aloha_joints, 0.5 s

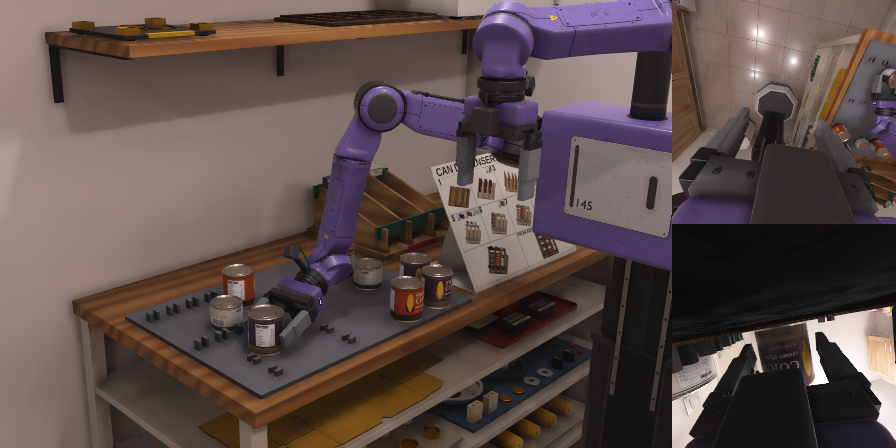R joints 115 38 -13 98 148 -70 27, 561 -450 927, 93 13 -35, -14 99 1, 86. L joints 152 -8 38 68 21 -103 71, 489 -17 1288, 0 0 -100, 0 -100 0, 94. Torso joints 839. Base. Camera 1449 621 1599, -67 -67 -31, -71 70 1
[2.659, -0.141, 0.665, 1.189, 0.371, -1.796, 1.231, 1.00, 2.004, 0.658, -0.227, 1.713, 2.586, -1.230, 0.477, 0.91, 0.839, 0.000, 0.000, 0.000]

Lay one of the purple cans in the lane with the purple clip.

[2.659, -0.141, 0.665, 1.188, 0.371, -1.797, 1.232, 1.00, 2.005, 0.658, -0.229, 1.712, 2.584, -1.228, 0.479, 0.33, 0.839, 0.000, 0.000, 0.001]
